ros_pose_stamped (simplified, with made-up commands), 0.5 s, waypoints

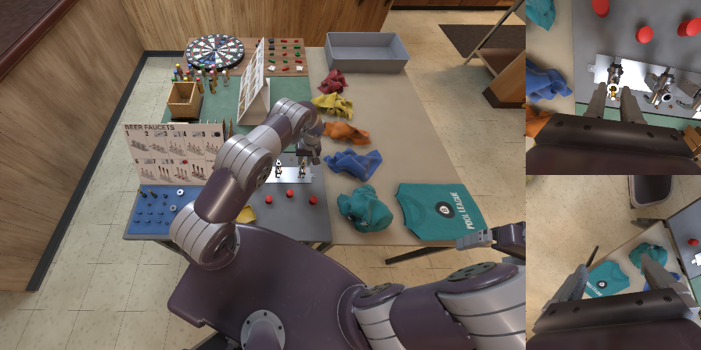R 324 -434 359, 0 0 -100, 0 100 0, 94. L 552 82 133, 0 0 -100, -41 91 0, 28. Base. Head 25 60. Camera 5 26 920, 45 21 -87, 42 -91 0
right_pose: {position: {x: 0.3235, y: -0.4337, z: 0.3594}, orientation: {x: 0.000, y: -1.000, z: -0.001, w: 0.001}}
right_gripper: {position: 0.0940}
left_pose: {position: {x: 0.5517, y: 0.0824, z: 0.1325}, orientation: {x: -0.207, y: 0.978, z: -0.001, w: 0.002}}
left_gripper: {position: 0.0277}
base: {forward: 0.0000, left: 0.0000, turn_left: 0.000}
head: {pan: 0.435, tilt: 1.049}

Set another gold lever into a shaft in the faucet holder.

right_pose: {position: {x: 0.3227, y: -0.4337, z: 0.3596}, orientation: {x: 0.000, y: -1.000, z: 0.000, w: 0.000}}
left_pose: {position: {x: 0.4991, y: 0.1516, z: 0.1668}, orientation: {x: -0.207, y: 0.978, z: 0.000, w: 0.001}}
left_gripper: {position: 0.0347}
base: {forward: -0.0001, left: 0.0000, turn_left: 0.000}
